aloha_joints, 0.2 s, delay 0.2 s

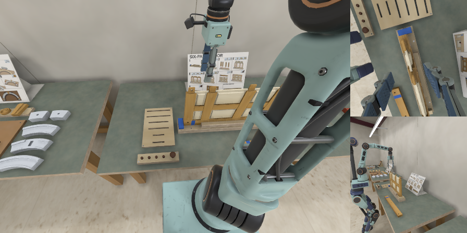R joints 27 9 26 94 -4 78 90, 460 -31 405, -1 0 -100, 100 -1 -1, 63. Torso joints 360. Base. Camera -6 129 729, 61 -5 -79, -8 -100 0
[0.471, 0.157, 0.454, 1.643, -0.070, 1.369, 1.573, 0.46, 0.360, 0.000, 0.000, 0.000]

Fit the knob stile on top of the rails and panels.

[0.472, 0.156, 0.454, 1.646, -0.069, 1.368, 1.571, 0.49, 0.360, -0.001, 0.000, 0.000]
